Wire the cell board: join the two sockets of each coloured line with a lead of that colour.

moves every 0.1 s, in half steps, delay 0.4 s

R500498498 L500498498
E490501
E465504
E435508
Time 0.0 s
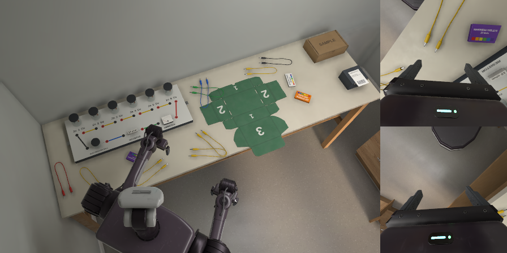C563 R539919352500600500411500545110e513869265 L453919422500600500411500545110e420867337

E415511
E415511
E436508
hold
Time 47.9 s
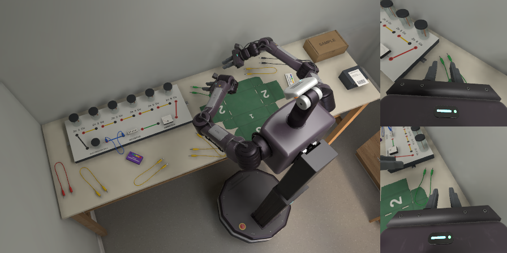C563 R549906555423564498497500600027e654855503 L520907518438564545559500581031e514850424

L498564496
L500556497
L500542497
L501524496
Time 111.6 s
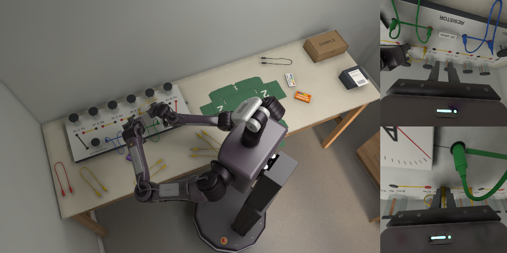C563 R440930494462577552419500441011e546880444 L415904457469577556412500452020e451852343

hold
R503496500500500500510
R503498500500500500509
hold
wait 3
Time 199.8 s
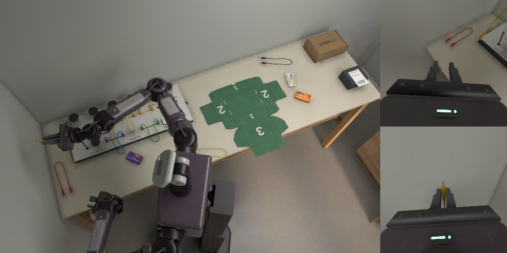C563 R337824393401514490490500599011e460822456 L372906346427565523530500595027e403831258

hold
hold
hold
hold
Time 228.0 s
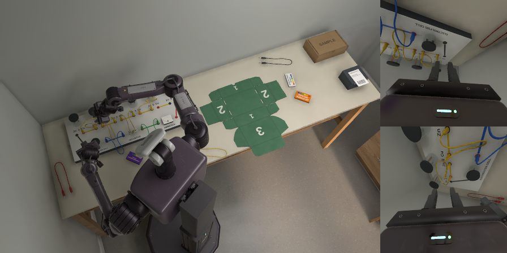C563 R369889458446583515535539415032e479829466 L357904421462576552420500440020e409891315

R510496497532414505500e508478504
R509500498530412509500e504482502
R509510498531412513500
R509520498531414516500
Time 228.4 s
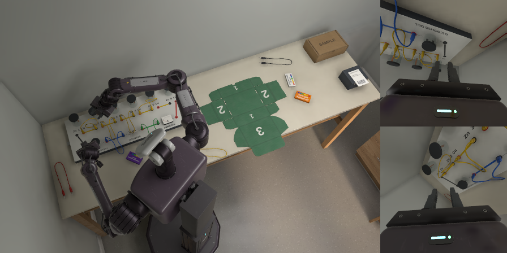C563 R371884458445584495582552474032e483821468 L357904421462576552420500441020e410891315

R510532500529414520500
R510542497529414526500
R510550497528416529500
R509552498528418531500
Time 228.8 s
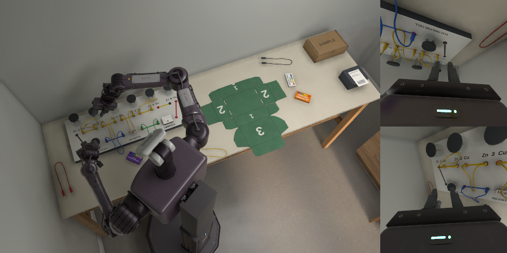C563 R373886458447582478571557542032e485818468 L357904421462576552420500441020e410892315

R509552498527418537500
R510546497527420540500
R510534497527422543500
R509522498525424547500
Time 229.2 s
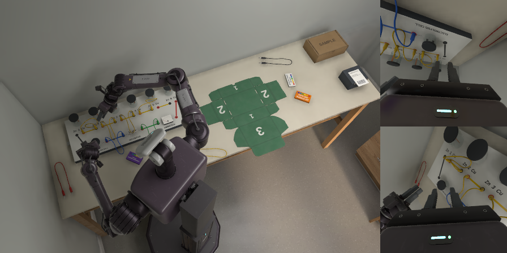C563 R375895458449578463524554581032e484820468 L357904421462576552420500441020e410892315

R507512497522426549500
R505504496521430548500
R503500497516448539500
R502498496509470524500
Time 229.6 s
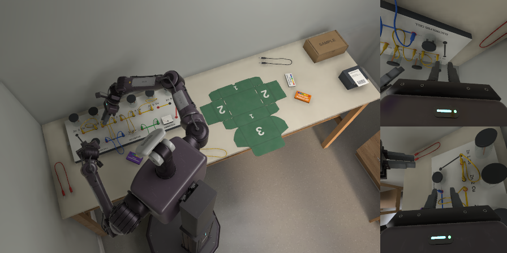C563 R377905458454570446449529581032e477823465 L357904421462576552420500441020e410892315

R502498496504488512500
hold
R503500497500500500500
hold
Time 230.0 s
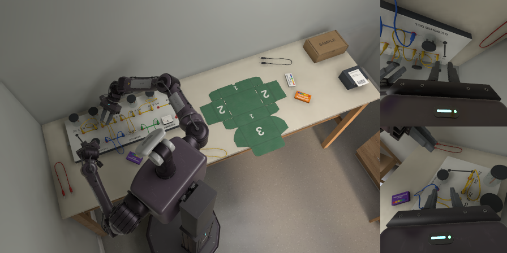C563 R377906458458565437418503557032e473824464 L357904421462576552420500441020e410892315

R500498497
hold
hold
hold
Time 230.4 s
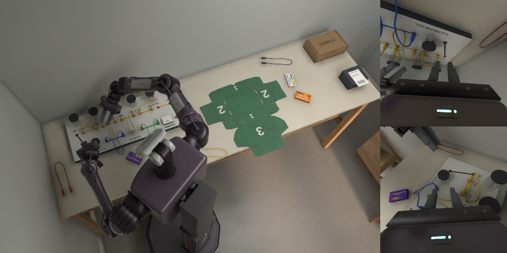C563 R377906458458564436416500554032e472824463 L357904421462576552420500441020e410892315

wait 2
B500500503
B500500513
B499500528
B499499542
B499499553
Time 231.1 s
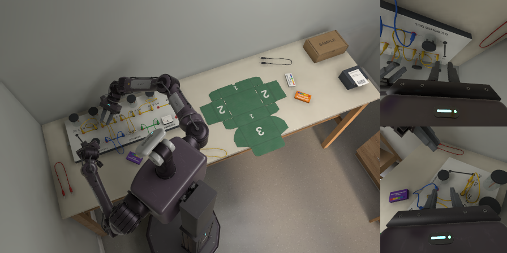C563 R377906458458564436416500554032e472824463 L357904421462576552420500440020e410892315

B500499561
B499499567
R501498497 B499499570
B499499570
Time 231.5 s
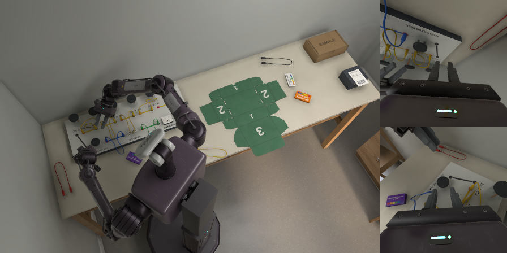C563 R366906447465564432411500546032e458824461 L350904409457576548426500433020e414892306

B499499568
B499499562
B500500552
B500500541
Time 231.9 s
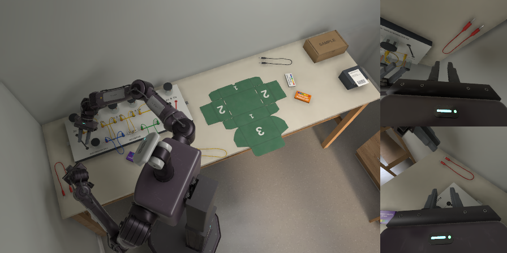C563 R347906420480564426404500526032e433824453 L340904379448576538442500419020e423892292

B499500528
B499499514
hold
hold
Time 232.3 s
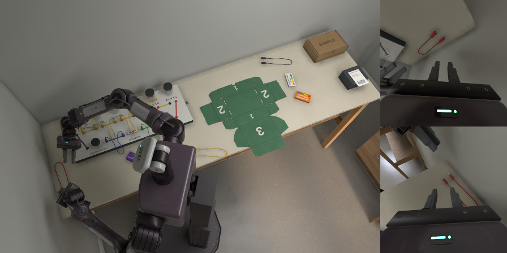C563 R336906393494564424400500508032e416824443 L336904352442576528457500410020e433892283

hold
hold
hold
hold
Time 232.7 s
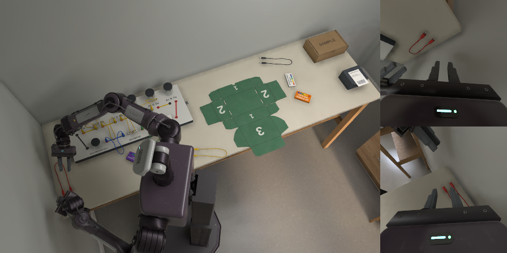C563 R334906388496564424400500505032e413824441 L336904347441576525461500408020e435892282

hold
hold
R504502499
R502510498
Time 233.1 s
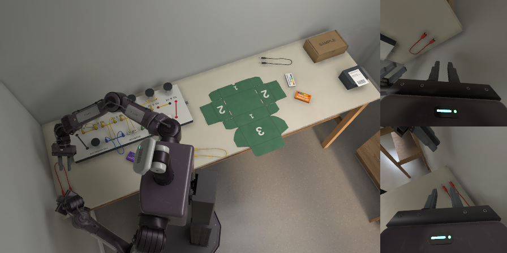C563 R334906388496564423400500505032e413824441 L335904347441576525461500408020e434892282

R502528498
R502546500
R502560502
R502564502
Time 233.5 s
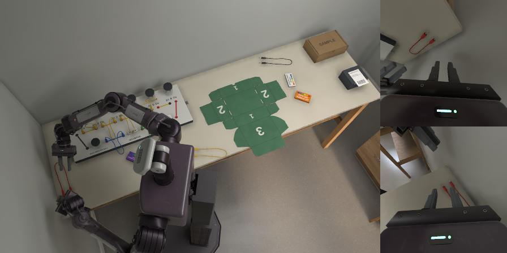C563 R334907388496564423400500505032e413824441 L336904347441576525461500408020e435892282

R502558500
R502544500
R504524499
R504508499
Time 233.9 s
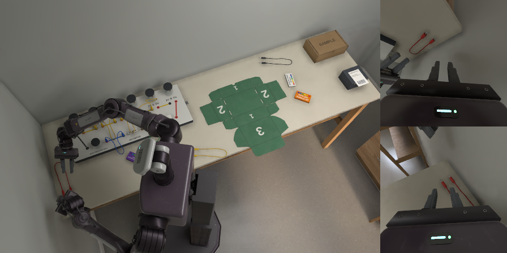C563 R334920389497564423400500504032e411834436 L335904347441576525461500408020e435892282

hold
hold
R504498497
hold
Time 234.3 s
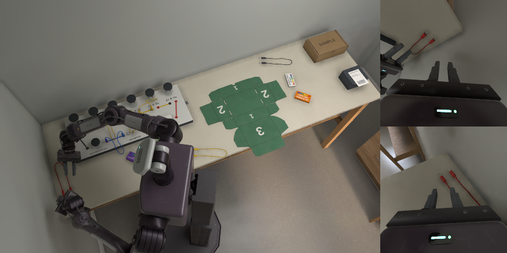C563 R334927389496564423400500505032e411840432 L336904347441576525461500408020e435892282

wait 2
R503500495
R502504488
R502512471
R502522457
R502530447
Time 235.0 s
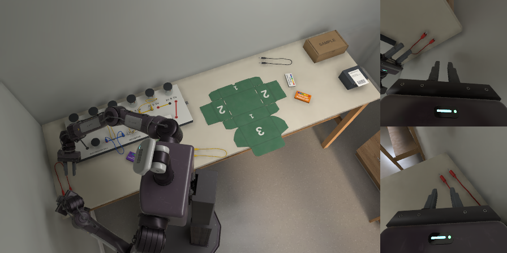C563 R334927389496564423400500505032e411840432 L336904347441576525461500408020e435892282

R501532441
R500528447
R502522457
R504514473
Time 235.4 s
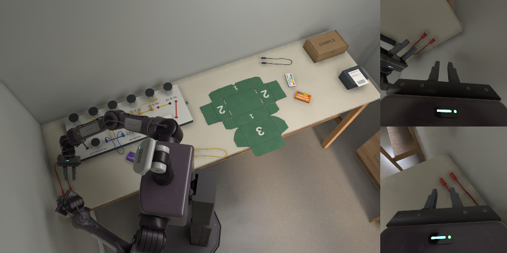C563 R333932380497564423400500505032e410845426 L336904347441576525461500408020e435892282

R504506489
R506498497
hold
hold
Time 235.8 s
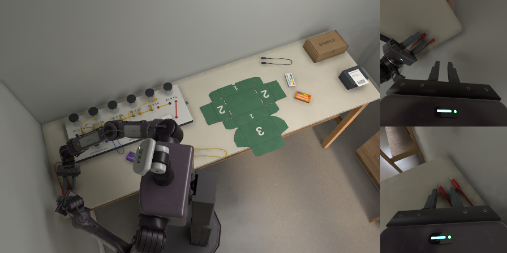C563 R332938371497564423400500504032e409850418 L335904347441576525461500408020e435892282

R504498499500502500468
hold
hold
hold
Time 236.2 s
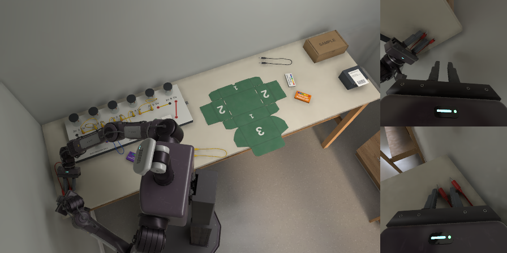C563 R332938371496564423400500505032e409851417 L336904347441576525461500408020e435892282

hold
hold
hold
hold
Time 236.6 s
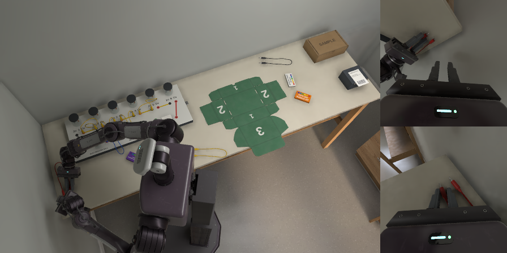C563 R332938371496564423400500505011e409851417 L336904347441576525461500408020e435892282

R506490499 L504498501493510505500
R506476499 L509500503481524511507
R504444499500502502500 L515500504464544518500
R506418501498506502500 L519498507449562526500
R506406501495518507500e519444588 L521500507446566528500
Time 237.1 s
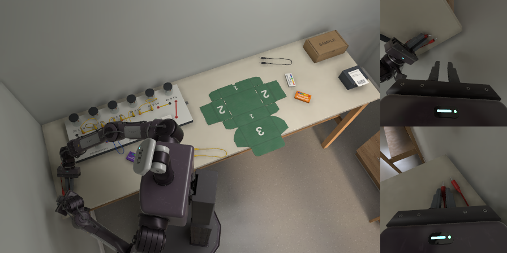C563 R332938371496564423400500505010e409851417 L336904347441576525460499408020e434892282

R506404497492528511500e545468598 L523502507447560526500
R504394497488534516500e559482596 L524500509447560526500
R504382497487540520500 L524500511441566527500
R504374497483546523500 L524502511436570530500
